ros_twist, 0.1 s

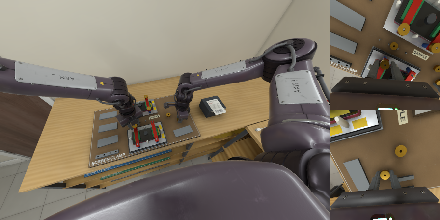R 451 -208 28, 0 1 -100, 99 -13 0, 27. L 451 62 82, 0 0 -100, 36 -93 0, 34. Base. Camera 127 -21 622, 57 -16 -81, -27 -96 0

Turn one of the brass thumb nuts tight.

right_twist: {linear: {x: 0.000, y: 0.000, z: 0.000}, angular: {x: 0.00, y: 0.00, z: 0.00}}
right_gripper: {position: 0.000}
left_twist: {linear: {x: 0.000, y: -0.006, z: -0.005}, angular: {x: 0.00, y: 0.01, z: 1.64}}
left_gripper: {position: 0.034}
cmd_vel: {linear: {x: 0.000, y: 0.000}, angular: {z: 0.00}}
